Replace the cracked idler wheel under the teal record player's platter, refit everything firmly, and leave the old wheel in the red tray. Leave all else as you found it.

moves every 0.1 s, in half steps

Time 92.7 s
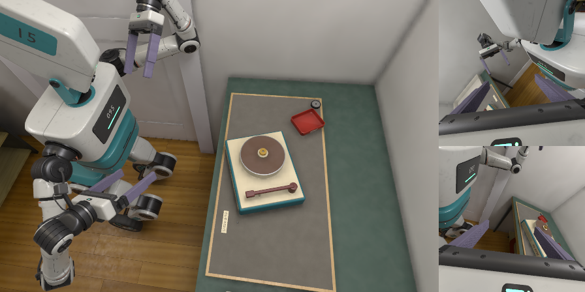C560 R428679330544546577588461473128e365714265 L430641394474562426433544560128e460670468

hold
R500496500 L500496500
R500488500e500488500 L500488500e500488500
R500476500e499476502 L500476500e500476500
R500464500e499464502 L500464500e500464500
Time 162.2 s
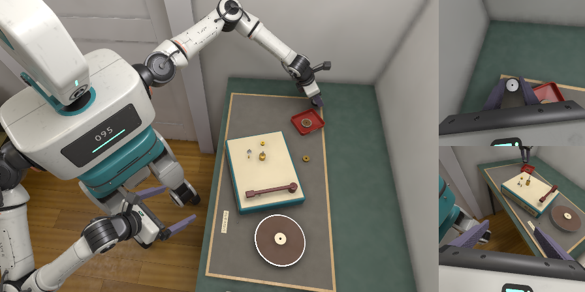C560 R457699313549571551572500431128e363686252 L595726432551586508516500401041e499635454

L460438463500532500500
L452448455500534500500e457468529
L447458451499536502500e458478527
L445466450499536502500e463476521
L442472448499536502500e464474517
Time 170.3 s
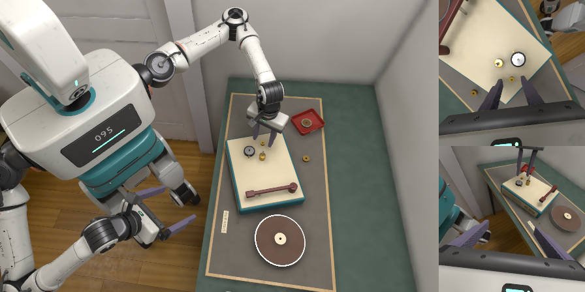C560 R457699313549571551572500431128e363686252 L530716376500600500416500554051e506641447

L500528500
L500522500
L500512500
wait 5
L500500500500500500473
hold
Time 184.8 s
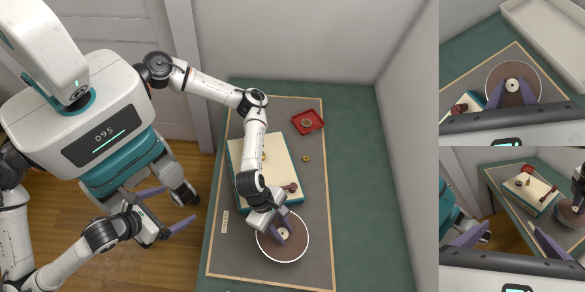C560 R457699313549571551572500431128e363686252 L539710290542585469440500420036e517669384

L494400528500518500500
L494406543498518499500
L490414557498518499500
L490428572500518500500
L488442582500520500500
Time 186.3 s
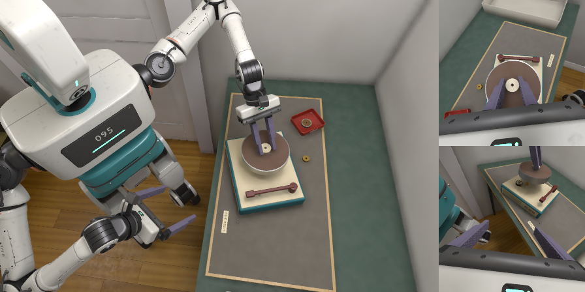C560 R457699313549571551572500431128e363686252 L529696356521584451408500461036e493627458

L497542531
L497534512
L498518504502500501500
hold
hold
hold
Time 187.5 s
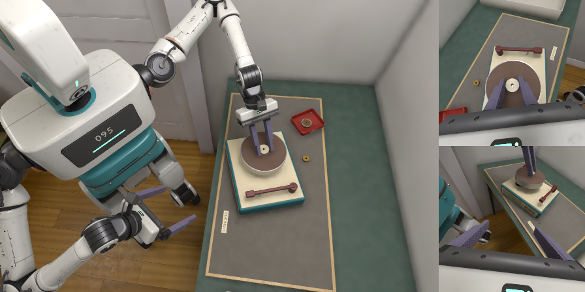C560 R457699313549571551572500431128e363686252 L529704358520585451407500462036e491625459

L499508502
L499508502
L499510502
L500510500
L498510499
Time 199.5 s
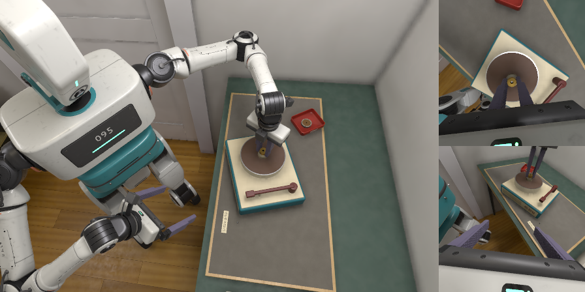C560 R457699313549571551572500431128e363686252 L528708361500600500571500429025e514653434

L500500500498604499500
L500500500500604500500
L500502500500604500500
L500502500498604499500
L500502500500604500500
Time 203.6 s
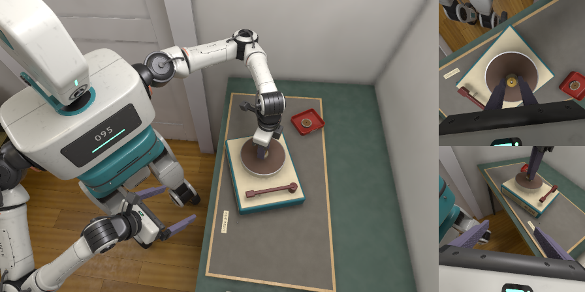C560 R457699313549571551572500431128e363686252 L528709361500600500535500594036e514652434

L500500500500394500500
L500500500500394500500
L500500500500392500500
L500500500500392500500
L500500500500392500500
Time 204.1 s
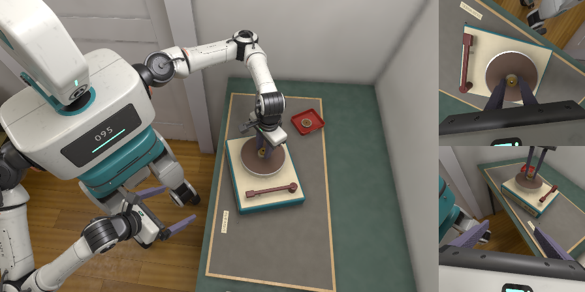C560 R457699313549571551572500431128e363686252 L528708361500600500438500579036e514652434

L500500500500392500500e501492503
L500500500500394500500
L500498500500394500500
L500500500500392500500
L500500500500392500500
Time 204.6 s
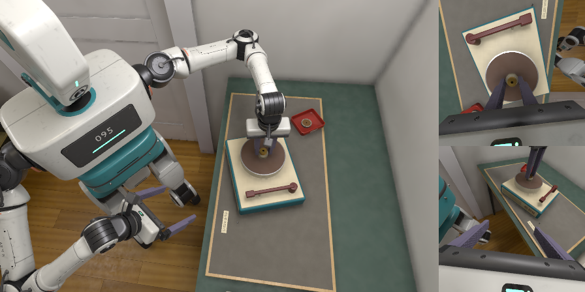C560 R457699313549571551572500431128e363686252 L528708361500600500401500488036e514652434

L500500500500394500500
L500500500500394500500
L500500500500392500500
L500500500500392500500
L500500500500394500500
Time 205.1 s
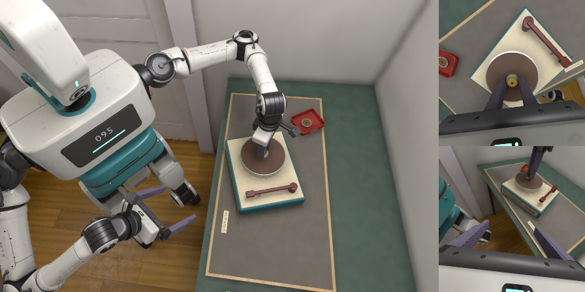C560 R457699313549571551572500431128e363686252 L528708361500600500459500409036e514652434

L500500500500394500500
L500500500501392498500
L500500500501392498500
L500500500500394500500
L500500500500394500500
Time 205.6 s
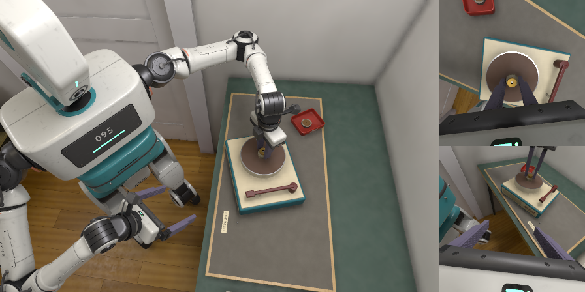C560 R457699313549571551572500431128e363686252 L528708361500600500556500417036e514653434

L500500500500392500500
L500500500500392500500
L500500500500400500500
L500500500500438500500
hold
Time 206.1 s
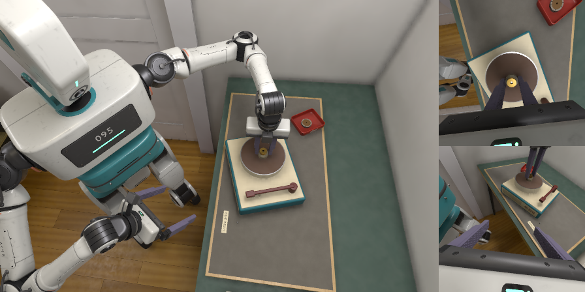C560 R457699313549571551572500431128e363686252 L528708361500600500600500491036e514653434

hold
L500500500500500500500
hold
hold
L500500500500500500464
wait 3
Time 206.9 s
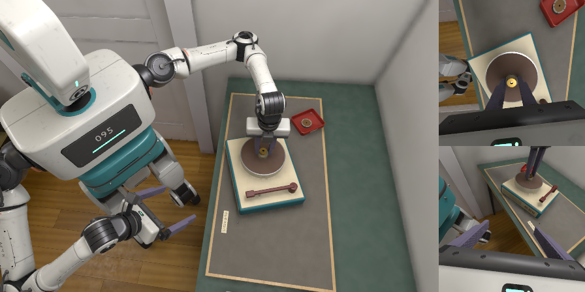C560 R457699313549571551572500431128e363686252 L528708361500600500600500492024e514653434

hold
hold
L503500499500502500500
L501500498500514500500
L501500498500532500500
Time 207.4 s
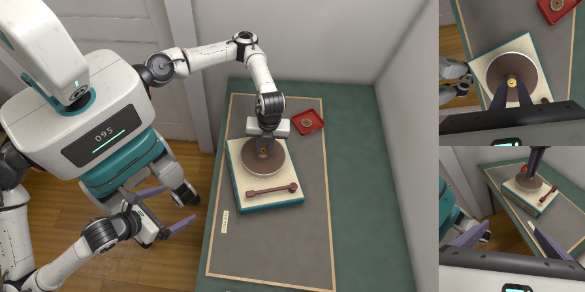C560 R457699313549571551572500431128e363686252 L528708361500600500599500484023e514653434

L501500498500564500500
L501500498500592500500
L501500498500604500500
L500500500500608500500
L500500500500608500500
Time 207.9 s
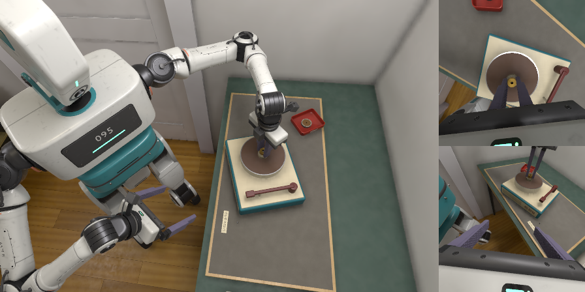C560 R457699313549571551572500431128e363686252 L528708361500600500549500413023e514653434

L500500500500606500500
L500500500500606500500e500494500
L500500500500608500500
L500500500500608500500
L499500502500608500500
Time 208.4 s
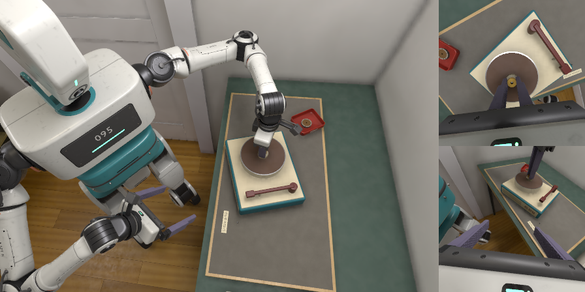C560 R457699313549571551572500431128e363686252 L528708361500600500451500413023e514653434

L499500502500608500500
L499500502500606500500
L501500503500606500500
L501500503500608500500
L501500503500608500500
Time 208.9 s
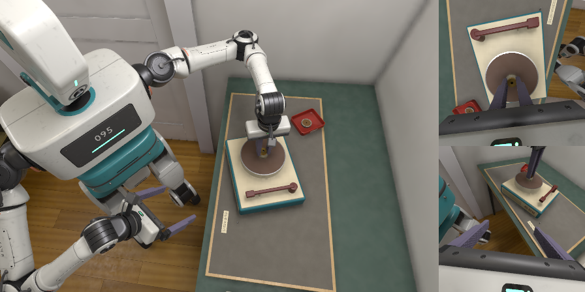C560 R457699313549571551572500431128e363686252 L528708361500600500400500497023e514652434

L501500503500606500500
L501500503500606500500
L503500503500608500500
L503500503500608500500
L503500503500606500500
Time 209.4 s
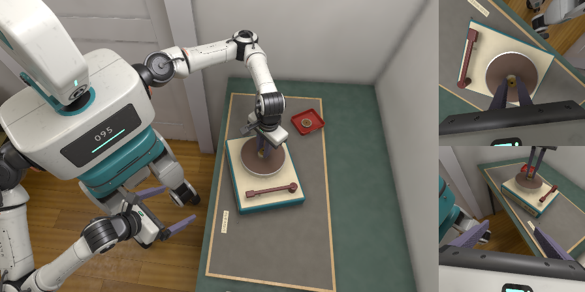C560 R457699313549571551572500431128e363686252 L528709361500600500445500584023e514652434

L504500502500606500500
L504500502500608500500
L504500502500608500500
L504500502500606500500
L504500502500606500500
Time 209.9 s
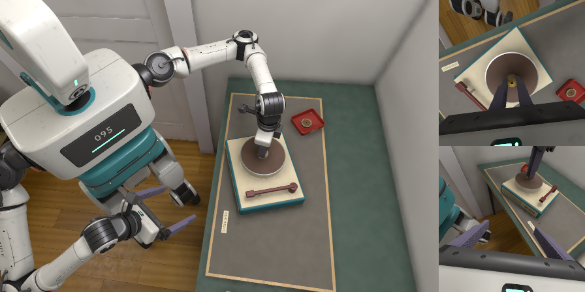C560 R457699313549571551572500431128e363686252 L528709361500600500543500590023e514652434

L504500500500606500500
L504500500500608500500
L503500499500600500500e501490503
L503500499500562500500
hold
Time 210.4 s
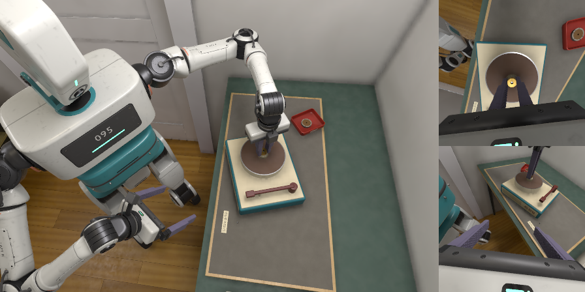C560 R457699313549571551572500431128e363686252 L528709361500600500594500533023e514651434

L503500499
hold
L503500499500500500513
hold
hold
hold
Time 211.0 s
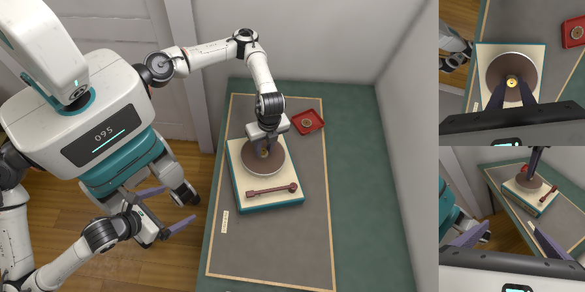C560 R457699313549571551572500431128e363686252 L528709361500600500595500532036e514651434

hold
hold
L500500500500496500500
L500500500500484500500
L500500500500468500500
L500500500500438500500
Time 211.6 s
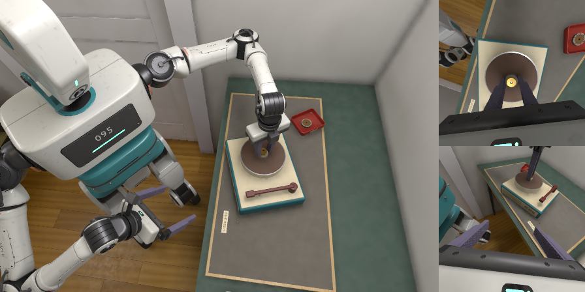C560 R457699313549571551572500431128e363686252 L528709361500600500590500544036e514651434

L500500500500408500500
L500500500500396500500
L500500500500394500500
L500500500500392500500
L500500500500392500500
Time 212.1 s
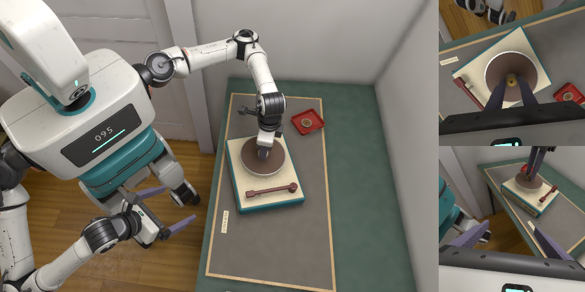C560 R457699313549571551572500431128e363686252 L528709361500600500516500599036e514652434

L500500500500392500500
L500500500500394500500
L500500500500394500500
L500500500500392500500
L498500499500392500500
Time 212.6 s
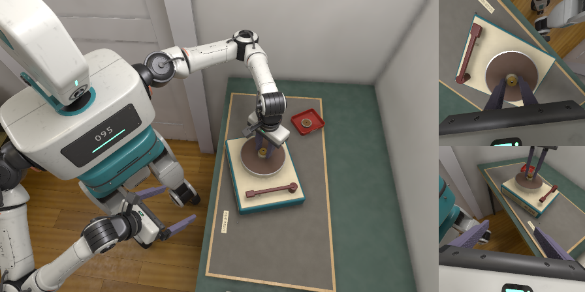C560 R457699313549571551572500431128e363686252 L528709361500600500424500565036e514652434

L498500499500394500500
L500500500500394500500
L500500500500392500500
L500500500501392498500
L500500500501394498500
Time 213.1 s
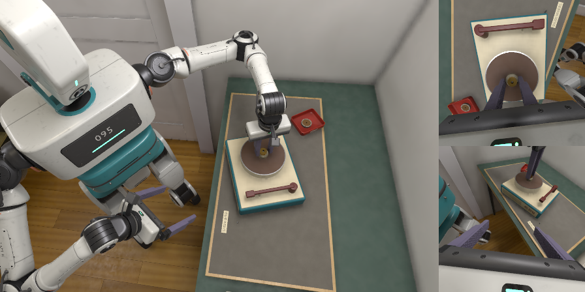C560 R457699313549571551572500431128e363686252 L528709361500600500405500468036e514653434

L500500500500394500500
L500500500500392500500
L500500500500392500500
L500500500500392500500e500492504
L500498500500392500500
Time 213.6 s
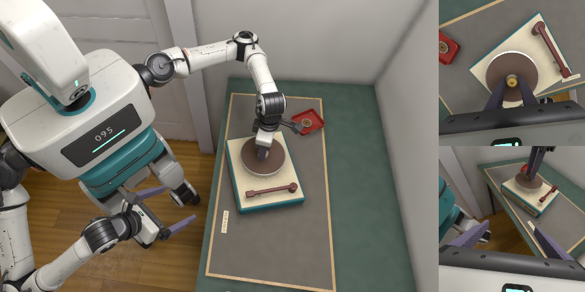C560 R457699313549571551572500431128e363686252 L528709361500600500478500402036e514652434

L500498500500394500500
L500500500500394500500
L500500500501392498500
L500500500500392500500
L500500500500394500500
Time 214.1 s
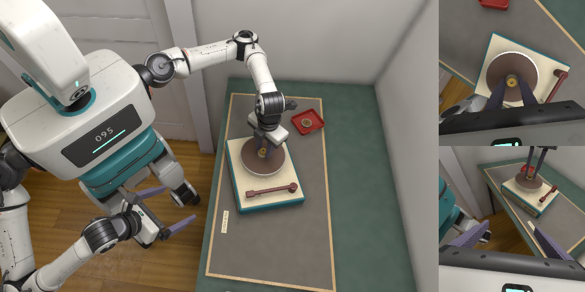C560 R457699313549571551572500431128e363686252 L528708361500600500572500431036e514652434

L502500501502394501500
L500500500500400500500
L500500500500438500500
L500500500500478500500
hold
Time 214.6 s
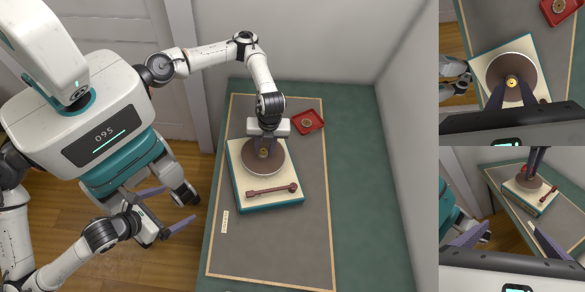C560 R457699313549571551572500431128e363686252 L528708361500600500600500492036e514653434

hold
L500500500500502500464
hold
hold
hold
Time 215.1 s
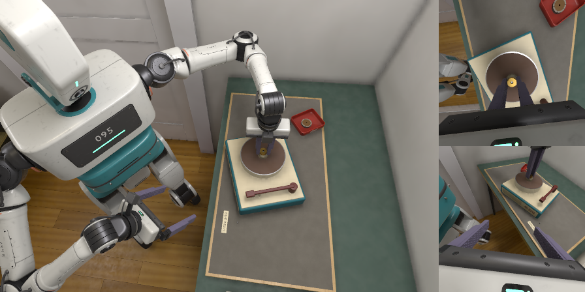C560 R457699313549571551572500431128e363686252 L528708361500600500600500491025e514653434

hold
hold
L502500501500502500500
L502500501500514500500
L502500501500530500500
L502500501500562500500
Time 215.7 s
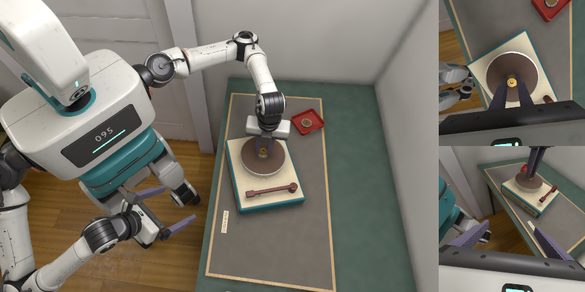C560 R457699313549571551572500431128e363686252 L528708361500600500597500474025e514653434

L502500501500592500500
L502500501500606500500
L502500501500608500500
L500500500500606500500
L500500500500606500500
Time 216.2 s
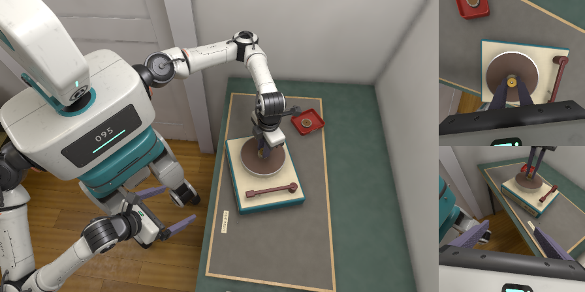C560 R457699313549571551572500431128e363686252 L528708361500600500531500405025e514653434

L500500500500608500500
L500500500500608500500
L502500501500608500500
L502500501500608500500
L501500503500606500500
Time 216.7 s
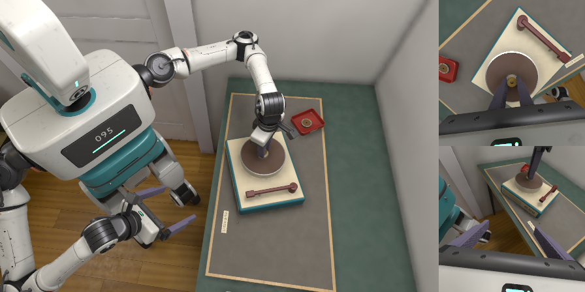C560 R457699313549571551572500431128e363686252 L528708361500600500434500425025e514653434

L501500503500606500500
L501500503500608500500
L501500503500608500500
L501500503500606500500e500492500
L501500503500606500500
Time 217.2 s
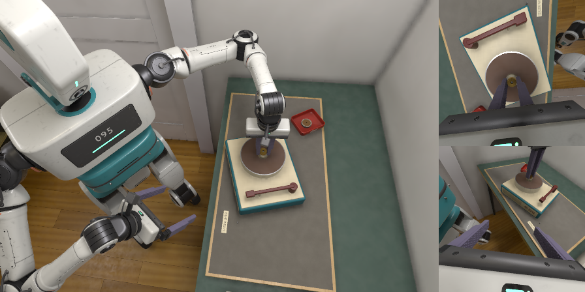C560 R457699313549571551572500431128e363686252 L528709361500600500401500517025e514652434

L501500503500608500500
L501500503500608500500
L503500503500606500500
L504500502500606500500
L504500502500606500500
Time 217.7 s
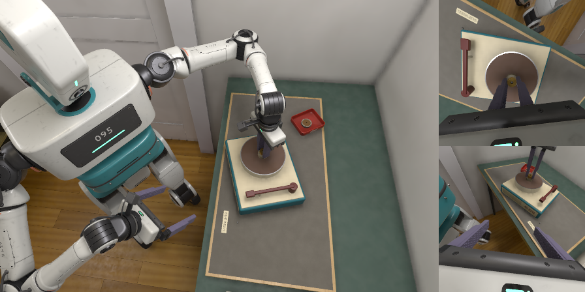C560 R457699313549571551572500431128e363686252 L528709361500600500464500593025e514652434

L504500502500606500500
L504500502500608500500
L504500502500608500500
L504500502500606500500
L504500502500606500500
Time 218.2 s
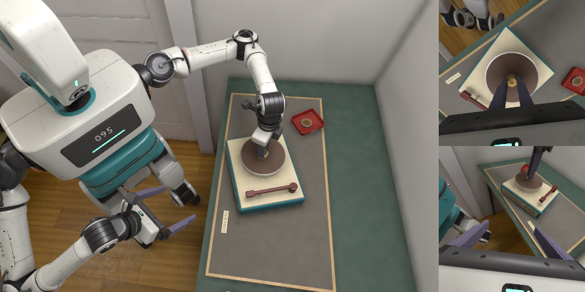C560 R457699313549571551572500431128e363686252 L528709361500600500561500580025e514652434

L502500501500608500500
L502500501500600500500
L503500499500562500500
hold
hold
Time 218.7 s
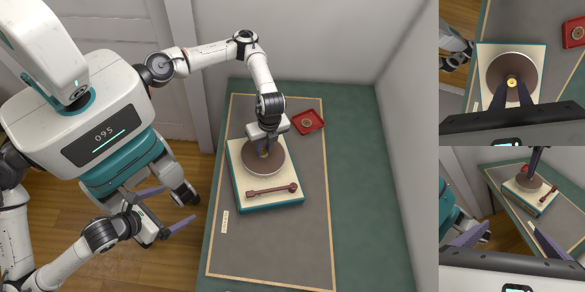C560 R457699313549571551572500431128e363686252 L528709361500600500595500533025e514652434

hold
L502500501500500500511
hold
hold
hold
hold
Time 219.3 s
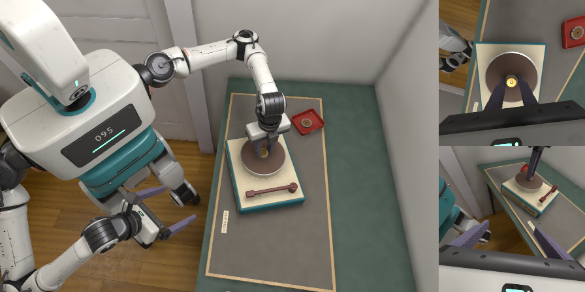C560 R457699313549571551572500431128e363686252 L528709361500600500595500532036e514652434

hold
L500500500500492500500
L500500500500478500500
L500500500500452500500
L500500500500420500500
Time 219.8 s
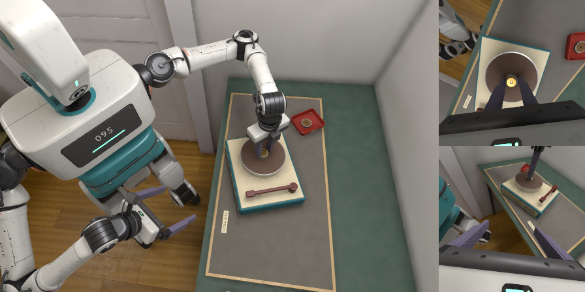C560 R457699313549571551572500431128e363686252 L528709361500600500582500557036e514652434

L500500500500400500500e500496500
L498500499500394500500
L500500500500394500500
L500500500500394500500
L500500500500392500500
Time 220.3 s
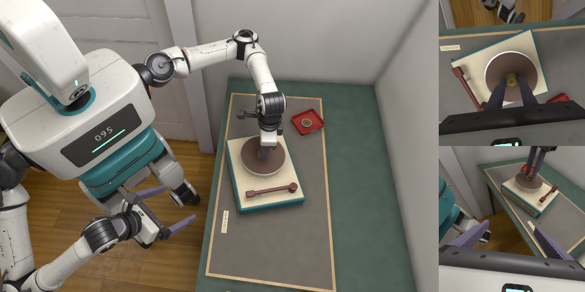C560 R457699313549571551572500431128e363686252 L528709361500600500495500600036e514652434

L500500500500392500500
L500500500500392500500
L500500500500394500500
L500500500500394500500
L500500500500392500500
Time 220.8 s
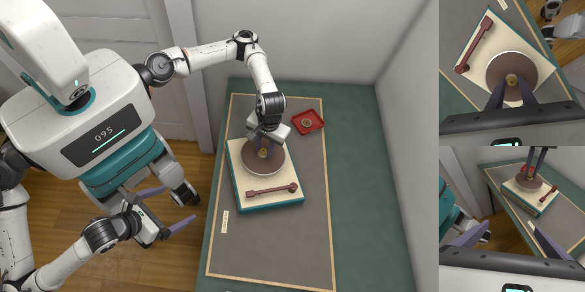C560 R457699313549571551572500431128e363686252 L528709361500600500412500548036e514652434

L500500500500392500500
L500500500500394500500
L500500500500394500500e501492503
L500500500500392500500
L500498500500392500500
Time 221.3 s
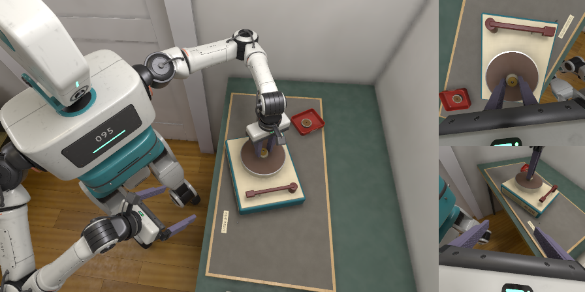C560 R457699313549571551572500431128e363686252 L528708361500600500414500450036e514652434

L500500500500392500500
L500500500500394500500
L500500500500394500500
L500500500500392500500
L500500500500392500500
